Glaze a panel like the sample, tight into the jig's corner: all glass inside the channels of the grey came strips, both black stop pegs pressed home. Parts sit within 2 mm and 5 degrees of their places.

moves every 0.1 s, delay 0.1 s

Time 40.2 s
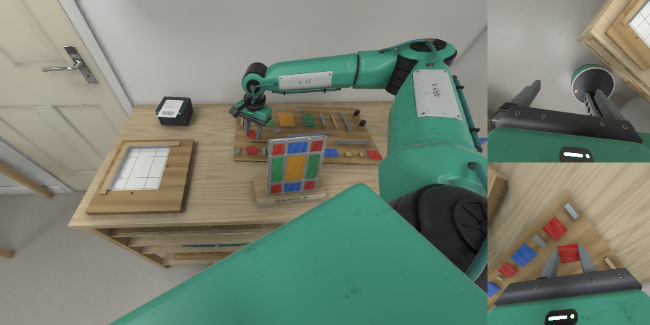C551 R505621381500600500416500555039e594548356 L372571257501600499588500547110e348545173 E472552

R452479490500512500500
R448486489500512500500
R446494489500512501500e448495513
R446498489500511501500e447494510
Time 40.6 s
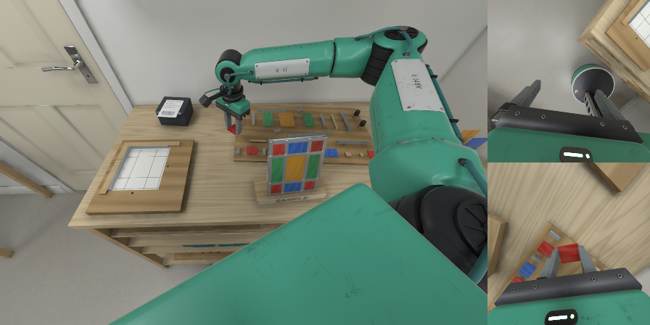C551 R486612377501600500427501568039e578544362 L372571257501600499588500547110e348545173 E472552

R446499489500511501500
R446499489501511500500
R446499489501512500500
R446500489500512501500
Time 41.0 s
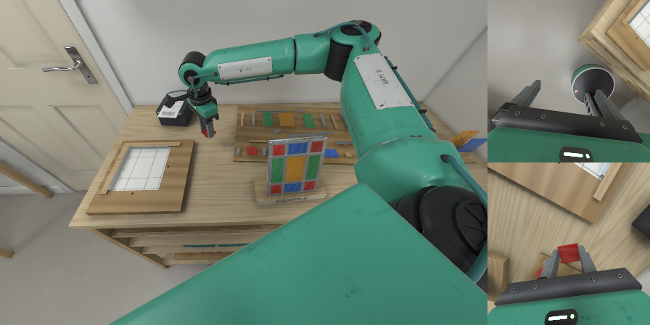C552 R463612372501600500439501579039e555543365 L372572257501600499588500547110e348546173 E472552

R447499490500511501500
R447499490500511501500
R446499489501512501500
R446500489501512501500
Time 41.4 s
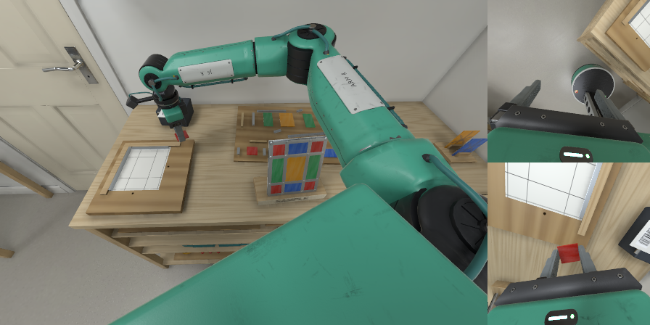C551 R440613368501600499454501589039e533545363 L372572257501600499588500547110e348546173 E472552

R447501490501511501500
R448504490500511501500
R450511491500512500500
R454519491501512500500
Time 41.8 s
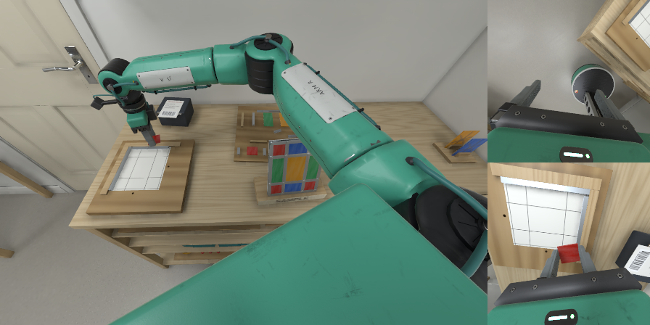C551 R415614363500600499471501596039e505549353 L372572257501600499588500547110e349546173 E472552

R462523493501511501500
R472522495501511501500
R482516497501512501500
R489510498501511501500
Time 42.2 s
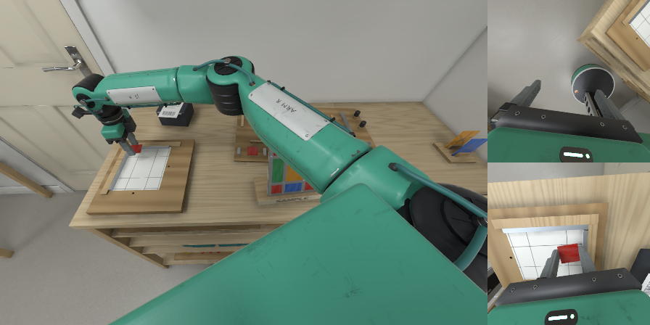C551 R401622360500600499486501599039e493554346 L372572257501600499588500547110e349546173 E472552

R496504499501507500500
hold
hold
hold
